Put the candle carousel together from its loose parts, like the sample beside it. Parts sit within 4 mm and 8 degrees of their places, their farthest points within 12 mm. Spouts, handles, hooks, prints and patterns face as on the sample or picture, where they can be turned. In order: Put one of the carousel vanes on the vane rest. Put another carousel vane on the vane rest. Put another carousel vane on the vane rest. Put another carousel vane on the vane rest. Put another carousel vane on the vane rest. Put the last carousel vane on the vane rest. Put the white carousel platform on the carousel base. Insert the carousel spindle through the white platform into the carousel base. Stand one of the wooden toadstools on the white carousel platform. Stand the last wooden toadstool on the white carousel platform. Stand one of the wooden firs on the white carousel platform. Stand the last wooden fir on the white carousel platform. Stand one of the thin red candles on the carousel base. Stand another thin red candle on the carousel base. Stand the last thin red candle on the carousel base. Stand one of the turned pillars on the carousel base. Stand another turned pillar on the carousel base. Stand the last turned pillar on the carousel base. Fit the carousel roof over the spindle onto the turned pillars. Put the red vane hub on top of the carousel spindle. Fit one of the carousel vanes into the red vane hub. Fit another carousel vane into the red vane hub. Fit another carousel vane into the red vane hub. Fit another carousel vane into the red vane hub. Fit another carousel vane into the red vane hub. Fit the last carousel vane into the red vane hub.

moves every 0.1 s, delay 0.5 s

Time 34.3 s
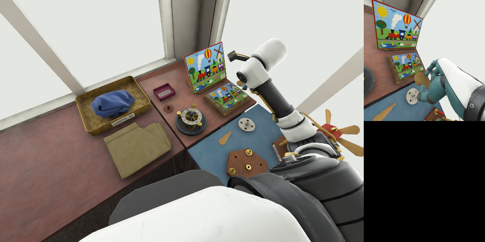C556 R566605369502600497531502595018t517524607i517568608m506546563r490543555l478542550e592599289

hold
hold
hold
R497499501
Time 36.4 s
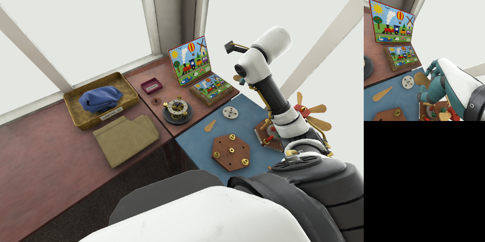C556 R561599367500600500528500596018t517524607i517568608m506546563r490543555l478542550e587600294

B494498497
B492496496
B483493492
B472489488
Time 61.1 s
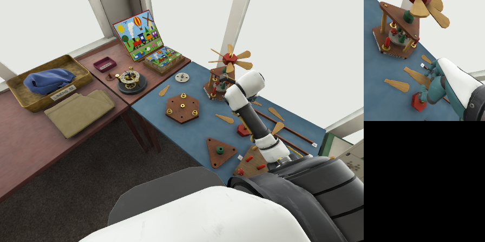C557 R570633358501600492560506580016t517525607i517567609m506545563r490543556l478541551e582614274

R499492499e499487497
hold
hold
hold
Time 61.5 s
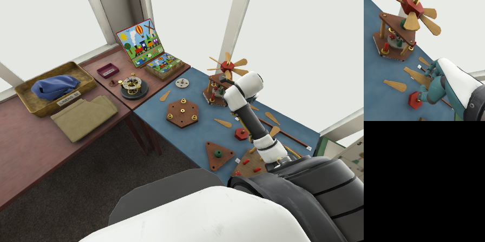C557 R570633359501600491560506580016t517525607i517567609m506545563r490543556l478541551e581616274

R499497500500500500500i502492496
hold
B502502492
B507506476
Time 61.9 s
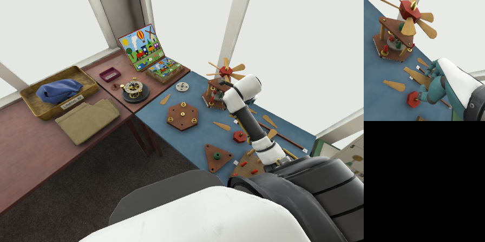C556 R569636360501600491560506580016t517525607i517567609m506545563r490543556l478541551e580617274

B512510458
B516513446
R496498502 B518514440
B517514441
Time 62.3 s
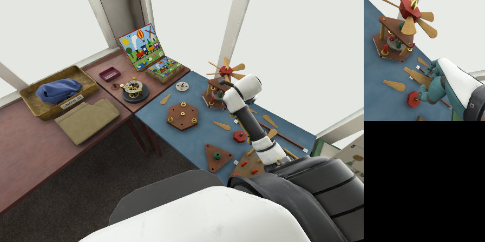C556 R569636359501600491560506580016t517525607i518567609m506545563r490543556l478541551e580617274

B514511452
B509507468
B504503486
hold
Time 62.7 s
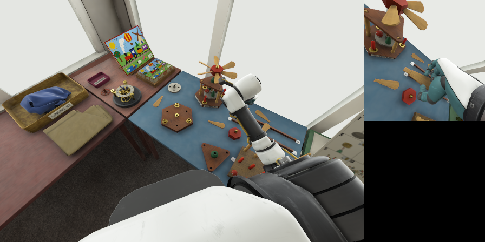C556 R569635360501600491560506580016t516525607i518567608m506545563r490543556l478541551e579617273

hold
hold
hold
hold
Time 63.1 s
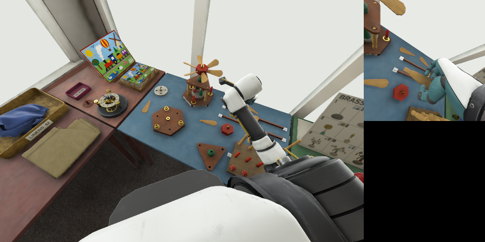C556 R570636360501600491560506580016t516525607i518567608m506545563r490543556l478541551e582617274

hold
hold
hold
hold
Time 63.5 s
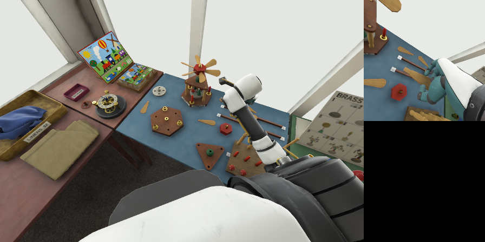C556 R569636360501600491560506580016t516525607i518567608m506545563r490543556l478541551e580617274

R512501499500509499500
R526504499500518498500
R537510498500524498500
R542516498499528498500
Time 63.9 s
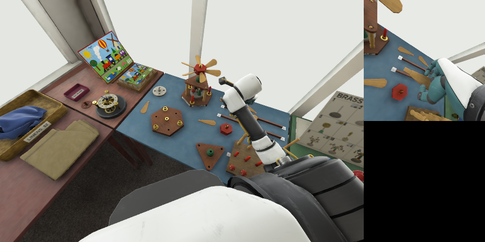C556 R569636360501600491560506580016t516525607i518567608m506545563r490543556l478541551e580617274

R545521496499529498500
R544522496500528497500
R543522495501527497500
R542523494502527497500
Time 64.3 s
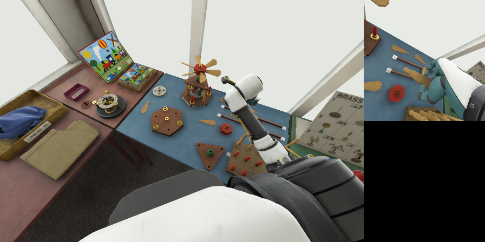C556 R575637360501600491570506572016t516525607i518567608m506545563r490543556l478541551e583615274

R542524493502527498500
R541524493502527498500t501505498
R540524492502526498500
R539525490503526498500
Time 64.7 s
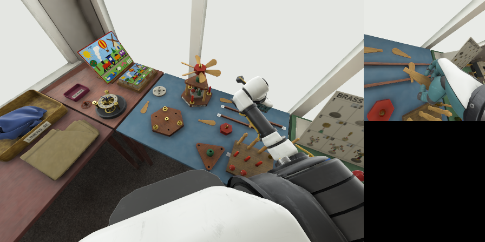C556 R596647358500599490594504533016t516525607i518567608m506545563r490543556l478541551e588611275

R536525490504524498500
R531523490504521498500
R522518492503516498500
R514513494502511498500
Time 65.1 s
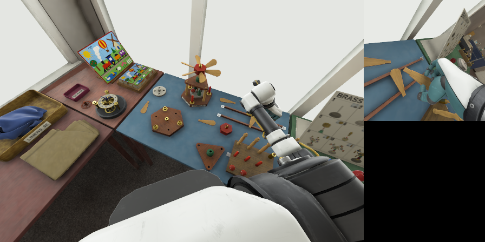C556 R612657356499600493600501498016t517525607i518567608m506545563r490543556l478541551e588609278

R508508496501506499500
R505505496501504499500
hold
R500499498
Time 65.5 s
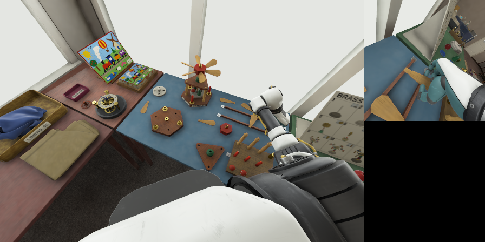C556 R628668352499600498593500463016t517525607i518566608m506545563r490543556l478541551e586608283

R499498499500500500500
hold
hold
R499507499
